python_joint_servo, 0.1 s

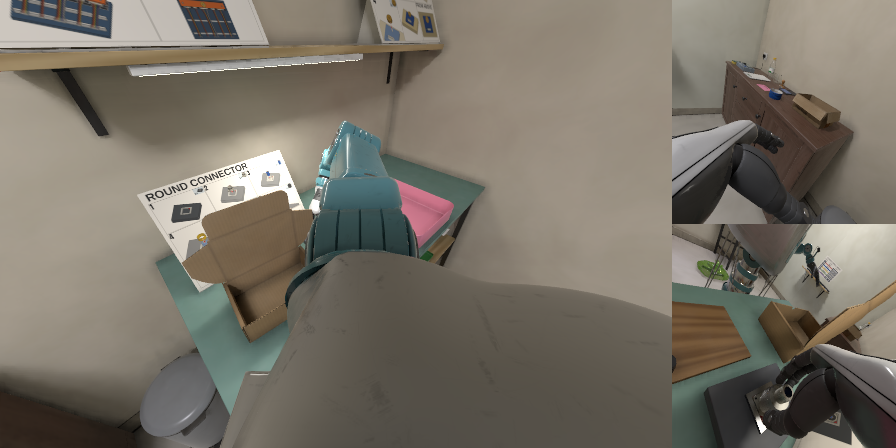R joints 4 93 -60 40 -6 86 34, 185 -678 60, 1 1 -100, 39 92 1, 38, tips 15 20 124, 24 73 125, 6 73 125. L joints -11 17 8 144 32 -63 65, 415 194 145, 37 -77 -52, -86 -50 11, 96, tips 15 12 123, 21 -106 124, 4 -106 125. Torso joints 278. Base. Head -86 39. Camera 86 -85 563, 6 -77 -63, -100 -8 0
right.servo_j([0.073, 1.622, -1.055, 0.705, -0.101, 1.509, 0.598])
right.gripper.move(0.038)
right.move_thumb(0.015, 0.020, 0.124)
right.move_index(0.024, 0.073, 0.125)
right.move_middle(0.006, 0.073, 0.125)
left.servo_j([-0.200, 0.293, 0.142, 2.509, 0.567, -1.098, 1.139])
left.gripper.move(0.096)
left.move_thumb(0.015, 0.012, 0.123)
left.move_index(0.021, -0.106, 0.124)
left.move_middle(0.004, -0.106, 0.125)
torso.move(0.278)
base.move(0.000, 0.000, 0.000)
head.move(-1.493, 0.687)

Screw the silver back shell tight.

right.servo_j([0.225, 1.517, -0.865, 0.580, -0.568, 1.682, 0.500])
right.move_index(0.023, 0.073, 0.125)
right.move_middle(0.006, 0.074, 0.125)
left.servo_j([-0.200, 0.293, 0.143, 2.509, 0.568, -1.097, 1.139])
